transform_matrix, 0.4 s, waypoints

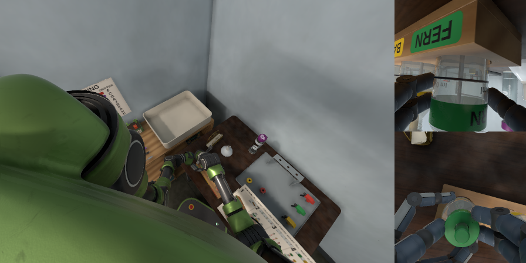R 399 156 148, 26 -6 -96, -13 -99 3, 25, tips 0 -22 145, 12 19 145, -12 22 146. L 396 160 73, 28 -86 -42, 95 30 0, 49, tips 0 33 145, 12 -33 147, -12 -33 147. Base. Camera 91 35 1043, 45 26 -86, 50 -87 0
right matrix: 0.956 -0.130 0.264 0.399 -0.117 -0.991 -0.062 0.156 0.270 0.029 -0.962 0.148; gripper: 0.025; thumb: 0.000 -0.022 0.145; index: 0.012 0.019 0.145; middle: -0.012 0.022 0.146
left matrix: -0.127 0.953 0.275 0.396 0.401 0.303 -0.864 0.160 -0.907 0.001 -0.421 0.073; gripper: 0.049; thumb: 0.000 0.033 0.145; index: 0.012 -0.033 0.147; middle: -0.012 -0.033 0.147
base: 0.000 0.000 0.000

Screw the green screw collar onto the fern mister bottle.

right matrix: 0.888 -0.384 0.251 0.399 -0.362 -0.923 -0.131 0.157 0.282 0.026 -0.959 0.147; gripper: 0.013; thumb: 0.000 -0.023 0.145; index: 0.012 0.020 0.145; middle: -0.012 0.023 0.146
left matrix: -0.127 0.953 0.276 0.396 0.401 0.304 -0.864 0.160 -0.907 0.001 -0.421 0.073; gripper: 0.033; thumb: 0.000 0.004 0.135; index: 0.012 -0.010 0.141; middle: -0.012 -0.009 0.140
